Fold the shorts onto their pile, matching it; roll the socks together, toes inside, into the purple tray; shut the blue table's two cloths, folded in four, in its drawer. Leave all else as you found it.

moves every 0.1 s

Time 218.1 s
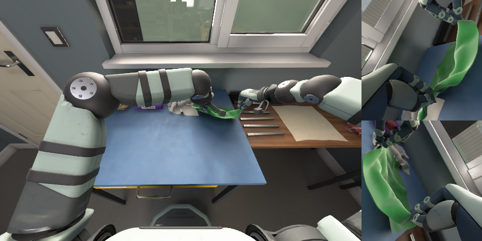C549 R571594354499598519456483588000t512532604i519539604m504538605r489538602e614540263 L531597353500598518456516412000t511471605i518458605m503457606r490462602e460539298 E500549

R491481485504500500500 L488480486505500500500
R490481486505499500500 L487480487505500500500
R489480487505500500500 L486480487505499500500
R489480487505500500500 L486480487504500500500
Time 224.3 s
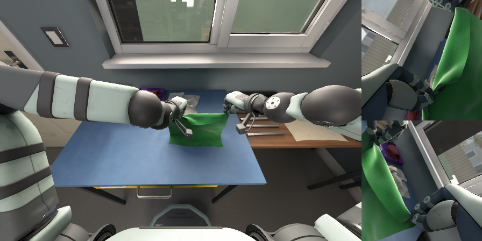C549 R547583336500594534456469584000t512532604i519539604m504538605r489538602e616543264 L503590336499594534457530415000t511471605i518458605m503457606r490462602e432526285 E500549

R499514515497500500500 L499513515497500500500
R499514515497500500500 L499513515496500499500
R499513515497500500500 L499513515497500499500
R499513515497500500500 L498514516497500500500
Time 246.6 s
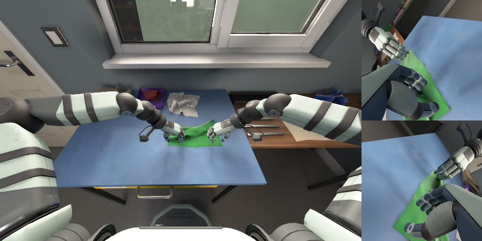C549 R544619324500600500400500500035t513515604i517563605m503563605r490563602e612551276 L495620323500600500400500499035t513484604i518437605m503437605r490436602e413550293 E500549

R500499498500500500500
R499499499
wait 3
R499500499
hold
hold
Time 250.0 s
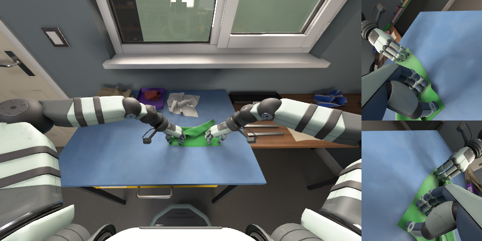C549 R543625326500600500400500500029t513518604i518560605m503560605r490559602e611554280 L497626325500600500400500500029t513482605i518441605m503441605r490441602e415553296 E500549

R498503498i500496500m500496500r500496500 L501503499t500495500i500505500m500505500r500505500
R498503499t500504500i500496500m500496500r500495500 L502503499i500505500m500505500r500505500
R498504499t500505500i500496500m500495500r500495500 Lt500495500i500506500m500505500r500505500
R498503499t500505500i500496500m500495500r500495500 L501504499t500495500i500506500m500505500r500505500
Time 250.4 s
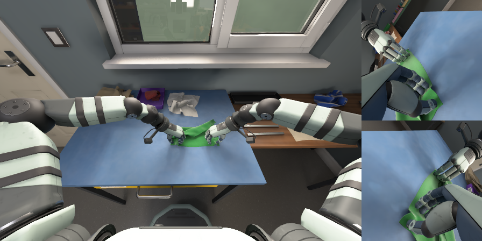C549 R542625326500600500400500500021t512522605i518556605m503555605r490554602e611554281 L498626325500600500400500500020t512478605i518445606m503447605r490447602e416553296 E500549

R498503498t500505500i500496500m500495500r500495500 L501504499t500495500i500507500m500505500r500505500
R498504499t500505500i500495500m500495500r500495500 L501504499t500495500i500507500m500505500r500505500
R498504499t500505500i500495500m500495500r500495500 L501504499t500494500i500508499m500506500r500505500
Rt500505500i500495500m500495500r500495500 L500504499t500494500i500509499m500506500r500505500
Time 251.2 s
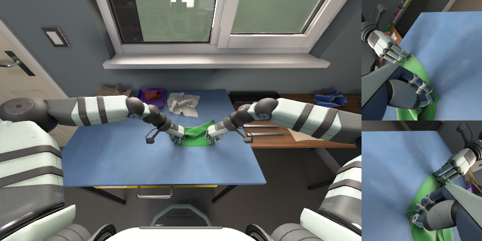C549 R540625326499600500400499499002t512531605i518547606m503545606r490541602e610554282 L500626325501600500400501500002t512470606i518454605m503456607r489459603e417552297 E500549

Rt501507499i500493499 Lt501487495i499509498m501505497
Rt501503499i500495499m500498499 Lt502483494i499512497m501508497
Rt501508498i499494498m500495499 Lt501483493
Rt502514495i499491497m501493498
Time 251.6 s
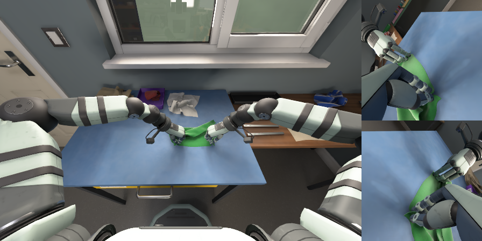C549 R540625326499600500400499499001t512532605i518545606m503546606r490538602e610554282 L500626325500600500400500500000t513468605i518457606m504456606r489462603e417552297 E500549

Rt502518493i499489496m501492497 Li499510496
Lt502484494
Ri498490496
R502500498 L498500499
R501494498m500492497 L498494499
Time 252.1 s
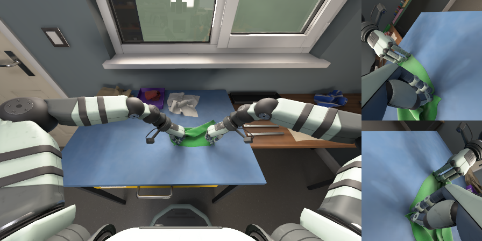C549 R540625326500600500400500499000t512533605i518544606m504546606r490538602e610554281 L499626324500600500400500500000t512467605i519458606m504457606r489462603e417552296 E500549

R500487499 L499488499
R499483499 L500484499
R499482499500500499500 L500483500500499500500
R499483499 L500483500
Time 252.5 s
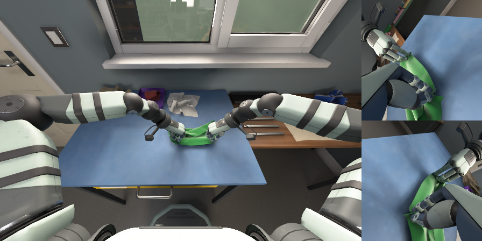C549 R540619325500600500400500500000t512534605i517544606m503546607r490538602e610551280 L500620324500600500400500500000t512466604i519458606m504457607r489462603e417549295 E500549

R499487499 L500487500
hold
R500498499
hold
hold
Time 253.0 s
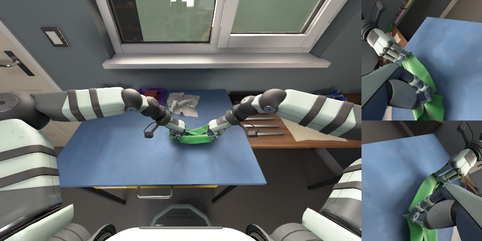C549 R539616325501600500400501500000t511534605i517544606m503545607r490538602e609550279 L500617325500600500400500499000t512466604i519458606m504457606r489462603e417547294 E500549

hold
R499493502 L499492501
R499485504 L499484504
R499476507 L500475507
R499470510 L500470509
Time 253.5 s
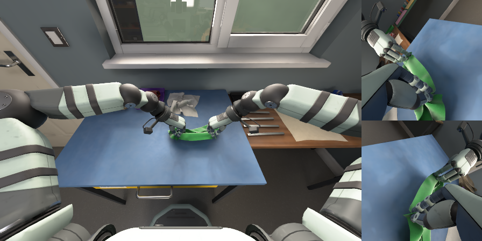C549 R539610327501600500400501499000t511534605i517544606m503545607r490538602e608547279 L500611326500600500400500499000t512466604i519458606m504457606r489462603e418545293 E500549

R499466512 L500466510
R499466512 L500466511e509488497
R499466512 L500466512e510489498
R499466513 L499466512e512488498
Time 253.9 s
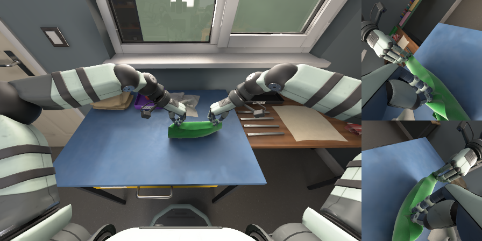C549 R539596333501600500400501499000t511534605i517544606m503545606r490538602e603540279 L500597332500600500400500499000t512466604i519458606m504457606r489462603e421539291 E500549

R499467513 L499466512501500501500e513486497
R499467513 L499467512
R500467513 L500467513
R500467513 L499467514
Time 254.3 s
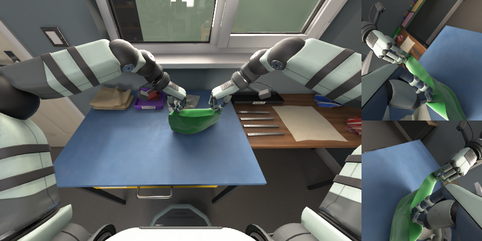C549 R539583338501600500400501499000t511534605i517544606m503545606r490538602e596534280 L500584337499600500400499499000t512466604i519458606m504457606r489462603e426533290 E500549

R500467514 L499467514
R500467515 L499467514
R500468515 L499468514
R499469514 L499469514
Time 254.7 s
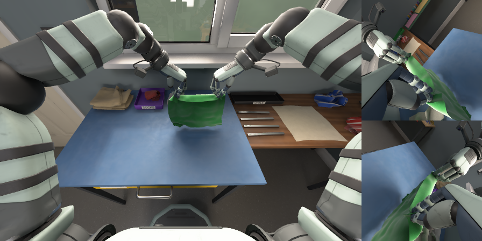C549 R539569345501600499400501499000t511534605i517544606m503545607r490538602e585527282 L500570344500600500400499499000t512466604i519458606m504457606r489462603e435528288 E500549

R499474511 L499474512
R500481508501500500500 L499481508
R500490504e486501506 L499490504
hold
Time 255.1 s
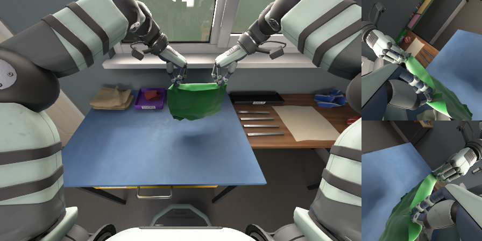C549 R539561349500600500400500499000t512534605i517544606m503545607r490538602e576525284 L500562348500600500400500499000t512466604i519458606m504457606r489462603e443526288 E500549

hold
hold
hold
hold
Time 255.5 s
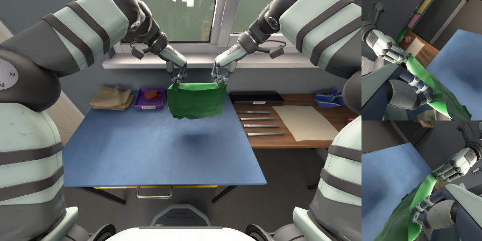C549 R539561349500600500400500499000t512534605i517544606m503545607r490538602e576525284 L500562348500600500400500499000t512466604i519458606m504457606r489462603e443525288 E500549

R500500498
L499500498
R500500498
hold
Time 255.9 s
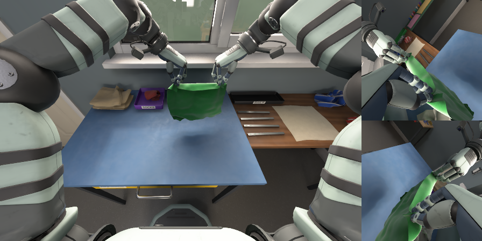C549 R539561349500600500400500499000t512534605i517544606m503545607r490538602e576525284 L500562348500600500400500499000t512466604i519458606m504457606r489462603e443525288 E500549

hold
hold
hold
hold
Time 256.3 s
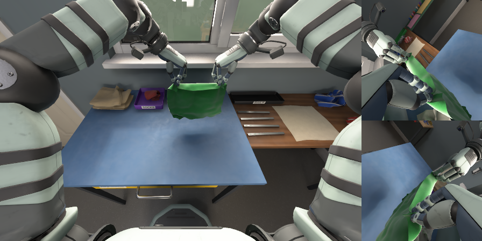C549 R539561349500600500400500499000t512534605i517544606m503545607r490538602e576525284 L500562348500600500400500499000t512466604i519458606m504457606r489462603e443525288 E500549

hold
hold
hold
hold
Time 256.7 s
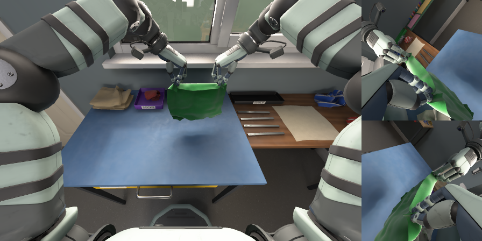C549 R539561349500600500400500499000t512534605i517544606m503545607r490538602e576525284 L500562348500600500400500499000t512466604i519458606m504457606r489462603e443525288 E500549

hold
hold
hold
hold
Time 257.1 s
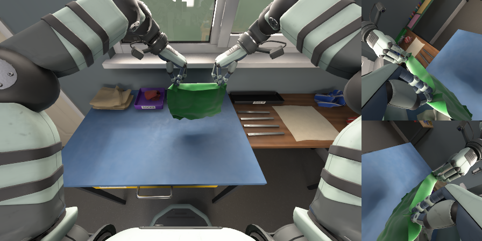C549 R539561349500600500400500499000t512534605i517544606m503545607r490538602e576525284 L500562348500600500400500499000t512466604i519458606m504457606r489462603e443525288 E500549

hold
hold
hold
hold
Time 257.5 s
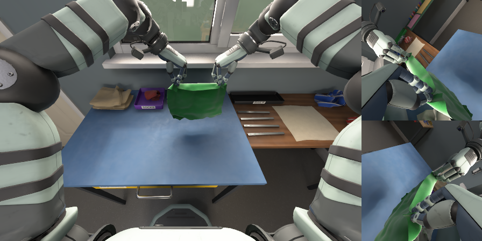C549 R539561349500600500400500499000t512534605i517544606m503545607r490538602e576525284 L500562348500600500400500499000t512466604i519458606m504457606r489462603e443525288 E500549

hold
hold
hold
hold
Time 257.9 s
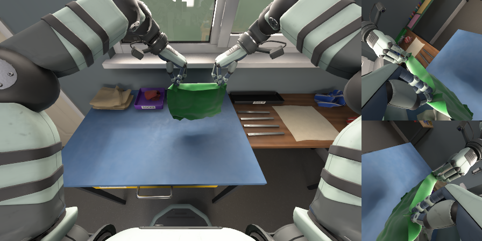C549 R539561349500600500400500499000t512534605i517544606m503545607r490538602e576525284 L500562348500600500400500499000t512466604i519458606m504457606r489462603e443525288 E500549

hold
hold
hold
hold
R500499494 L500500494
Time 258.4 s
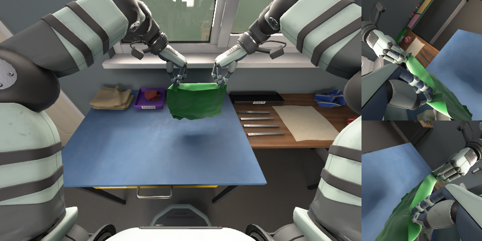C549 R539561349500600500400500499000t512534605i517544606m503545607r490538602e576525284 L500562348500600500400500499000t512466604i519458606m504457606r489462603e443525288 E500549

R500499488 L500500488
R500499482 L499499482
R500499478 L499500478
R499500476 L500501476500501499500
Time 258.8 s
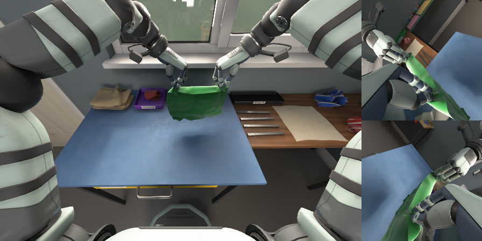C549 R539561343501600500400501499000t512534605i517544606m503545607r490538602e582523280 L500562342499600500400499499000t512466604i519458606m504457606r489462603e437524285 E500549

R499500477500500501500 L500501476
R499501477 L500501477
R500501477 L500501477
R500500476 L500501476e485503497
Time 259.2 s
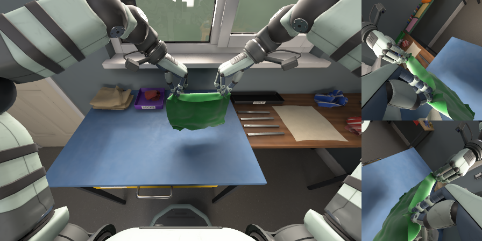C549 R539561334500600500400500499000t512534605i517544606m503545607r490538602e591524274 L500563332500600500400500500000t512466604i519458606m504457606r489462603e429524282 E500549

R500501475 L499501475e485504498
R499501473 L499502474
R499502472 L499502472
R499503472e518510492 L500503471
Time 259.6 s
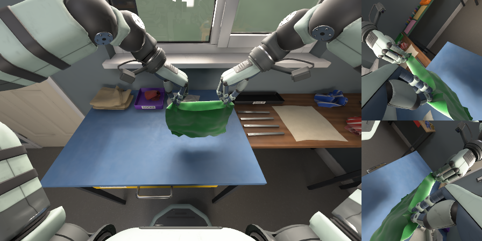C549 R539562323500600500400500500000t512534605i517544606m503545607r490538602e600527269 L500564322500600500400500500000t512466604i519458606m504457606r489462603e422525280 E500549

R500504473e517511493 L500504473
R500505478 L500505478
R499506483499500500500 L500506484
R499509492 L499509491
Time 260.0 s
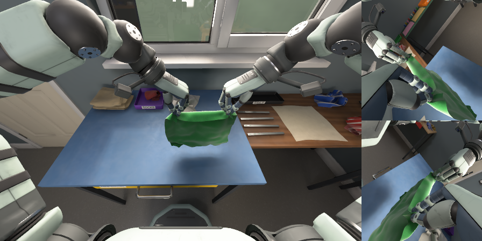C549 R539565314500600500400500500000t512534605i517544606m503545607r490538602e606531266 L500566313500600501400500500000t512466604i519458606m504457606r489462603e417527279 E500549

R499513500 L499513500
R500517507 L499518507
R500520510 L500520511
R500519512 L500518512
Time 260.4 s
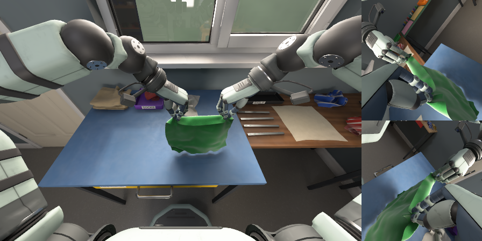C549 R539571316500600500400500500000t512534605i517544606m503545606r490538602e607534268 L500573315500600500400500500000t512466604i519458606m504457606r489462603e416529281 E500549

R500517512 L499516513
R499515514 L499515514
R499514515 L499515515
R500513516 L499514516
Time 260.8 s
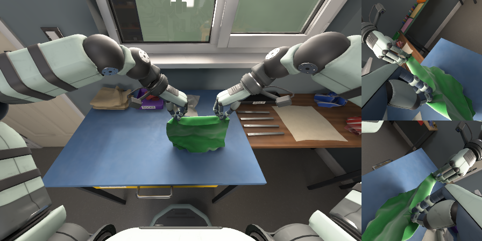C549 R539578322500600499400500500000t512534605i517544606m503545606r490538602e606535272 L500579322500600500400500500000t512466604i519458606m504457606r489462603e418532284 E500549

R500513517 L499513517
R500513517 L499512517
R500513517 L499513517
R500513517 L499513518
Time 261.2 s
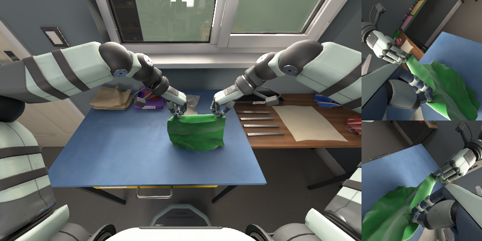C549 R539584330500600499400500499000t512534605i517544606m503545606r490538602e603536276 L500585329500600500400500500000t512466604i519458606m504457606r489462603e421534288 E500549

R500513517 L499513518
R499513517 L499513517
R499513516 L500513516e509510511
R500513516 L499513516
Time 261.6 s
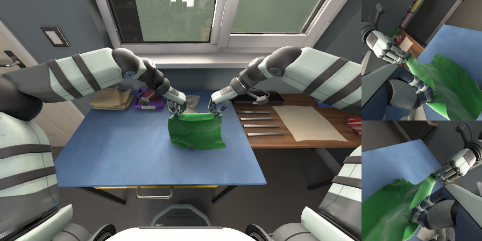C549 R539590337500600499400500499000t512534605i517544606m503545606r490538602e599538281 L500591337500600500400500500000t512466604i519458606m504457606r489462603e424537291 E500549

R500513516 L499513516
R500513516 L499513516
R500513516 L499513516
R500513516 L500513516
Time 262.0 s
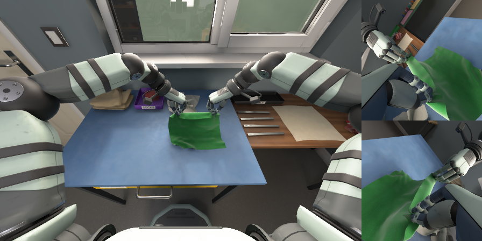C549 R539595345499600499400499499000t512534605i517544606m503545607r490538602e595540286 L500596344500600500400500500000t512466604i519458606m504457606r489462603e428540295 E500549

R500513516 L499513517
R500513516 L499513517
R500513516 L499513516
R499513517 L499513516
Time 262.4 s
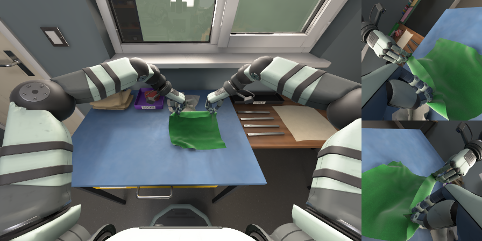C549 R539601352499600499400499499000t512534605i517544606m503545607r490538602e590543291 L500602351500600500400500500000t512466604i519458606m504457606r489462603e433544298 E500549

R499512516 L499512516
R500510513 L499510513
R500507509 L499507509
R500503504
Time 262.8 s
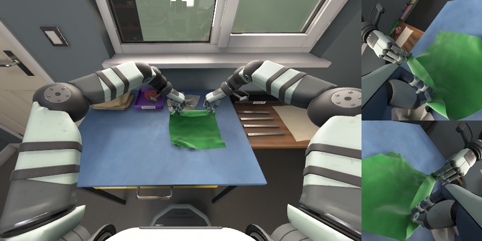C549 R539606358499600499400499500000t512534605i517544606m503545607r490538602e585546295 L500607357500600500400500500000t512466604i519458606m504457606r489462603e437547301 E500549

L500500500
hold
hold
hold
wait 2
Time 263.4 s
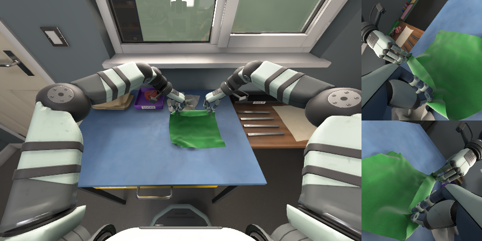C549 R539606358499600499400499500000t512534605i517544606m503545607r490538602e585546295 L500607357500600500400500500000t512466604i519458606m504457606r489462603e438547301 E500549

R499498499
hold
hold
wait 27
R500499495 L499499495
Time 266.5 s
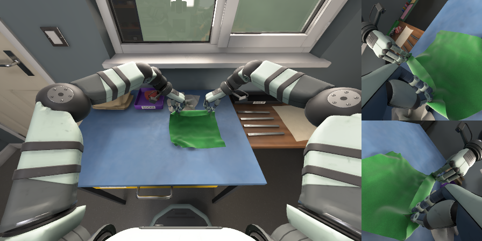C549 R539606359499600499400499500000t512534605i517544606m503545607r490538602e585546295 L500607357500600500400500500000t512466604i519458606m504457606r489462603e438547301 E500549

R500499491501500499500 L499498491
R500498487e509501496 L499497486
R501498484 L500497483
R501499482 L500498482500499501500
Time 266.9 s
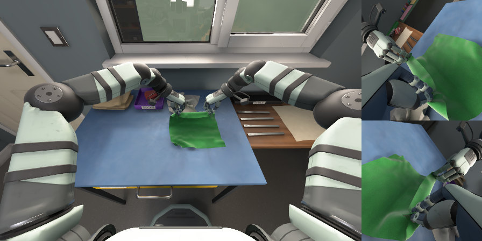C549 R539605354500600500400500500000t512534605i517544606m503545607r490538602e589545293 L500606353500600500400500500000t512466604i519458606m504457606r489462603e434546299 E500549

R501499482 L500499482
R500499482 L500500481
R500500482 L500501481e488503498
R501500482 L500501481
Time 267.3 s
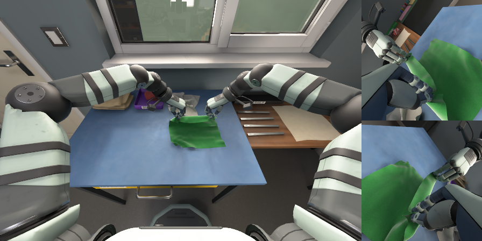C549 R539606347500600500400500500000t512534605i517544606m503545607r490538602e595545289 L500606346499600500400499499000t512466604i519458606m504457606r489462603e429545298 E500549

R501501482 L501501482
R501501483 L501501482
R501502483 L501501482
R501502483 L501503482
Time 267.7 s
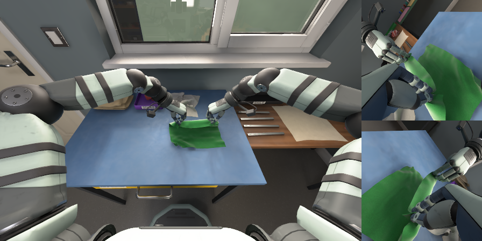C549 R540606341500600500400500500000t512534605i517544606m503545607r490538602e600545285 L501607339499600500400499499000t512466604i519458606m504457606r489462603e424545296 E500549

R501504482 L501504482
R501505483 L501506482
R501506483 L500506482
R500507484 L500508483
